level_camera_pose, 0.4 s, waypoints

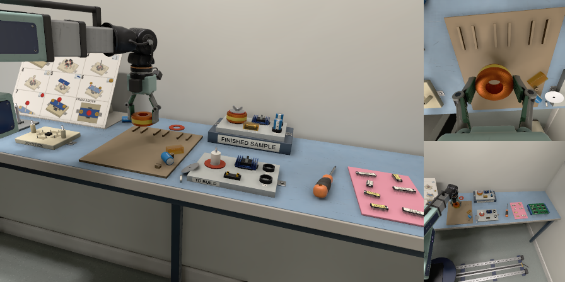R -196 303 900, 0 100 0, 95 0 -30, 70. Base. Camera 388, 2 38 93, 100 -6 0
R451576475500600500595500470070 B500500500

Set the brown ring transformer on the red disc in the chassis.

R487569450500600500591500458060
